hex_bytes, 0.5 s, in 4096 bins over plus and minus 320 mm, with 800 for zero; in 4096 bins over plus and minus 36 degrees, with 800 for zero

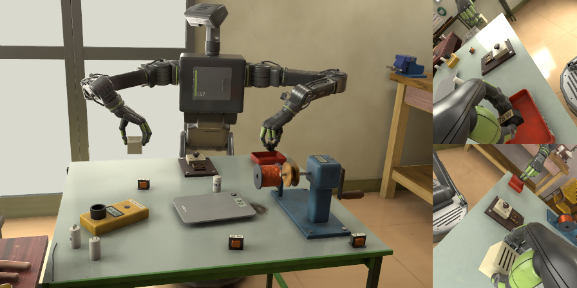R -272 495 1508, 0 100 0, 98 0 22, 44, tips 15 19 124, 22 78 125, 4 78 125, -12 77 122, -28 74 109. L 231 533 1648, -1 100 0, 94 1 35, 22, tips 16 -26 124, 24 -63 125, 7 -63 125, -10 -43 56, -22 -42 51. Base. Camera 607, 1 31 95, 100 -4 0

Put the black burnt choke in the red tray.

800800800800800800B0E8008008008008008008008008008008008008008008008108158EA7F07E880FEE7800800800800800800800800800800800800800800800800800800
